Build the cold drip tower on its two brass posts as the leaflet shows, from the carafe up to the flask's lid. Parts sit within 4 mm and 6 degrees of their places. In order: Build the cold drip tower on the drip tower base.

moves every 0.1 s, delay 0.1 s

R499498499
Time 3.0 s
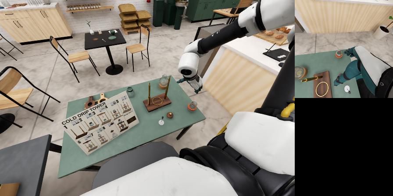C552 R563606359488589543596522482096t515488623i521606624m504606625r487607622l472604602e578499305

R499493499
R499485499
R499480499
R499481498
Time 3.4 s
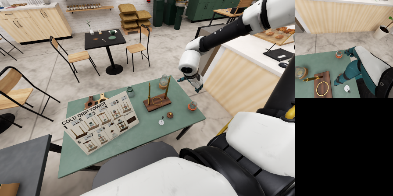C552 R563603359488590543596522482096t515488623i521606624m504606625r487607622l472604602e579498304

R499486499
R499493499
hold
hold
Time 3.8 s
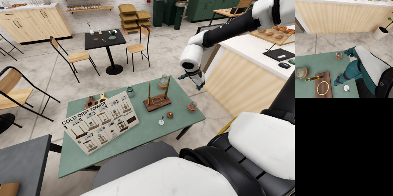C552 R563598359487590543596522482096t515488623i521606624m504606625r487607622l472604602e581497301

hold
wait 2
R498497498
hold
R498497499
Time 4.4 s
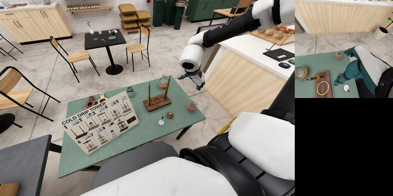C552 R563598359487590543596522482096t515488623i521606624m504606625r487607622l472604602e581497301

hold
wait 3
R498499499500501501500
R496499499501502503500
R494500500502503506500
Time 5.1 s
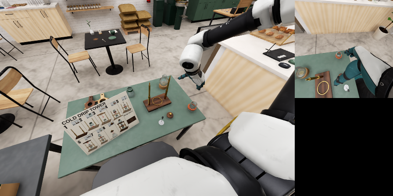C552 R563598359487589543596522482096t515488623i521606624m504606625r487607622l472604602e581496301

R492501501502505509500
R491501502502506512500
R489501504503508514500
R487500505503509517500
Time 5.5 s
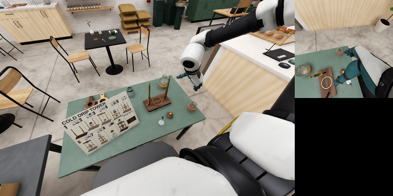C552 R561599359482587545592531478096t515488623i521606624m504606625r487607622l472604602e584498300

R484499507504511519500
R482497508504512522500
R482495511504514524500
R481493513505516527500
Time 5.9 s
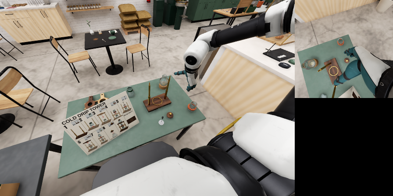C552 R554599363466577554576556467096t515488623i521606624m504606625r487607622l472604602e591503298

R481490516505517528500
R482485519506519531500
R484481522506520533500
R487478525505522535500
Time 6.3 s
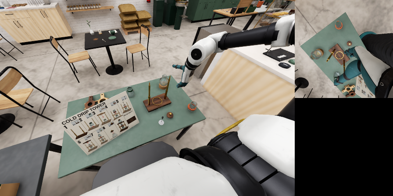C552 R546595370455557569538582457096t515488623i521606624m504606625r487607622l472604602e600511294

R492475528505523536500
R497471530505525539500
R504469531504526541500
R512470532503527541500
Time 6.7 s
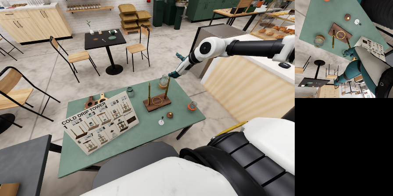C552 R543584382459529587480590461096t515488623i521606624m504606625r487607622l472604602e609525290

R521471534502528543500
R529474534501529544500
R537479532500530546500
R544487529499531546500
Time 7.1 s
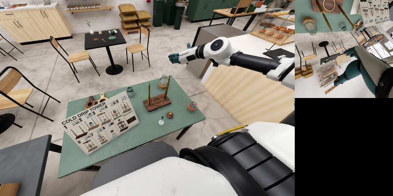C552 R552572396485509598422560482096t515488623i521606624m504606625r487607622l472604602e615542286

R550497527497530547500
R554507524496530547500
R555517521495530547500
R554526518494530547500
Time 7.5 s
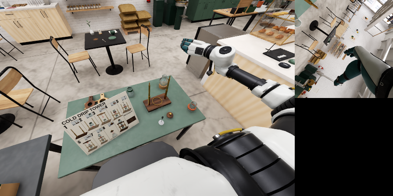C552 R573571407520516597402500520096t515488623i521606624m504606625r487607622l472604602e614564283

R551532516494529547500
R544535516494527545500
R534534517495524542500
R523528520496521538500
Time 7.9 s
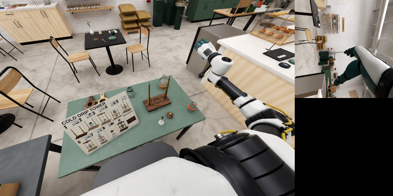C552 R595584414537544582436448556096t515488623i521606624m504606625r487607622l472604602e607585283

R512519522498517533500
R503510524499514527500
R497505524498511523500
R493502523497510522500
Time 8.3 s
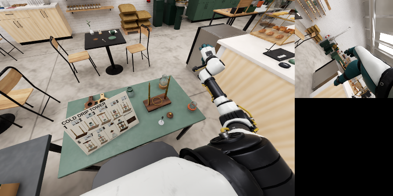C552 R602595422529564571482430569096t515488623i521606624m504606625r487607622l472604602e592597292

R490502522496509521500
R487503521495508520500
R484504519493507519500
R480505516491506518500
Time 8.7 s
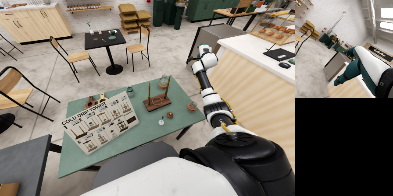C552 R598597431517575564512434574096t515488623i521606624m504606625r487607622l472604602e578598305

R477505513489505518500
R474504510488503517500
R472502508488502516500
R470501506488501515500
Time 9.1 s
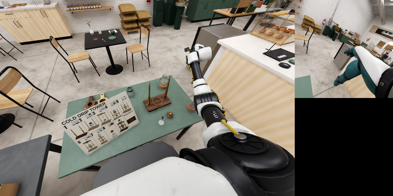C552 R589601437500585552532451581096t515488623i521606624m504606625r487607622l472604602e567592315

R468499504488500514500
R468497501488498513500
R468495499489497511500
R469493498490497510500
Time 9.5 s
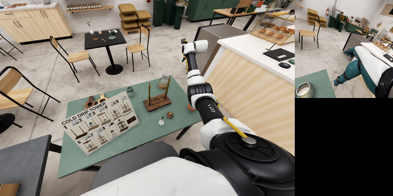C552 R576602439482591537540472587096t515488623i521606624m504606625r487607622l472604602e559584322

R470492498491497509500
R472492497492497508500
R475492496493497507500
R479492495494497505500
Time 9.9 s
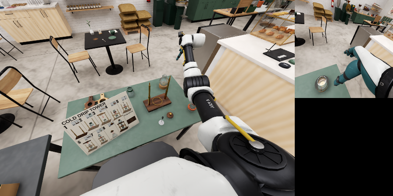C552 R563600438469592524539489592096t515488623i521606624m504606625r487607622l472604602e553576327

R482492495495497504500
R486493496497498503500
R490494497498499503500
R494496497
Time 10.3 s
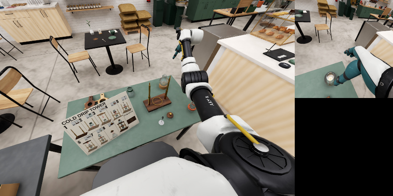C552 R556598437462591516536498593096t515488623i521606624m504606625r487607622l472604602e550572329

hold
R498498497
hold
hold
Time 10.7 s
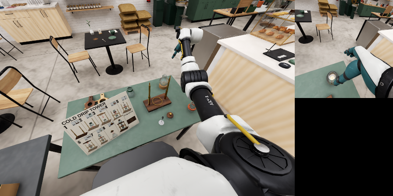C552 R554597437460591515536500593096t515488623i521606624m504606625r487607622l472604602e550572329

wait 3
R500497497
hold
R500497497
hold
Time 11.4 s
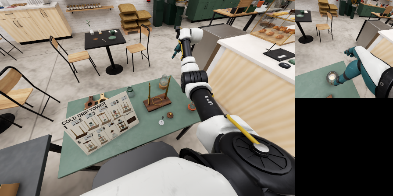C552 R554597437461591515536500593096t515488623i521606624m504606625r487607622l472604602e550572329

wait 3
Ri501500500r500494501l500499501
Ri502500500m501500500r500467498l502482507
Rm502500500r502438474l505451500
Ri502500500r502444453l507437474
Rr503468452l505456454
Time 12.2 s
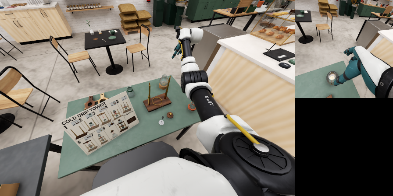C552 R555597437461591515536500593096t515488623i523606624m505606625r487556609l474569608e550572329

Rr502493472l503484459
Rr500499490
Rr500500494l501500494
Rr500501496l500500497 B500499503
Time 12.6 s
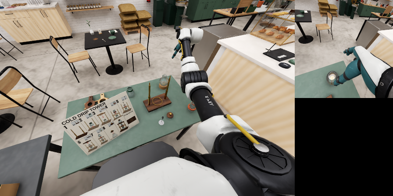C552 R555597437461591515536500593096t515488623i524605624m506606625r490540570l479539562e550572329

Rr500500498 B499497511
Rr500501499 B497494525
Rr500500499 B495490540
B493487552
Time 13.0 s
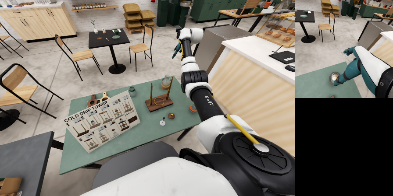C552 R555597437460591515536500593096t515488623i524605624m506606625r490540567l478539560e552572328

B492484563
B492482571
B492480576
B491480577
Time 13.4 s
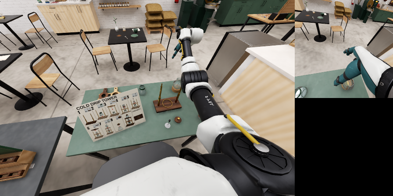C552 R555597437460591515536500593096t515488623i524605624m506606625r490540566l478539559e552572328

B491480576
B492482572
B492483567
B493486557
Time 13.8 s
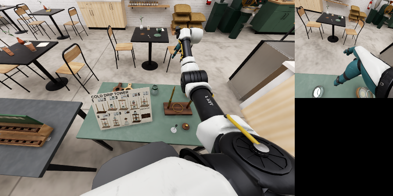C552 R554597437460591515536500593096t515488623i524605624m506606625r490540566l478539559e551572328

B495488545
B497492532
B498496516
hold
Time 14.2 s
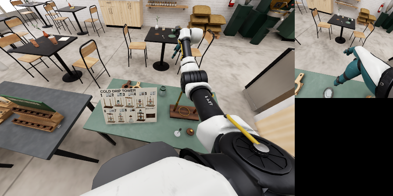C552 R554597437461591515536500593096t515488623i524605624m506606625r490540566l478539559e550572328

hold
hold
hold
hold
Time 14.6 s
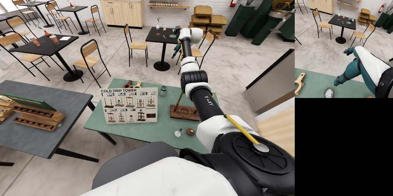C552 R554597437461591515536500593096t515488623i524605624m506606625r490540566l478539559e550572329

hold
hold
hold
R496509493t500506501i500492501m500493500
R493522488t500512501m500488500
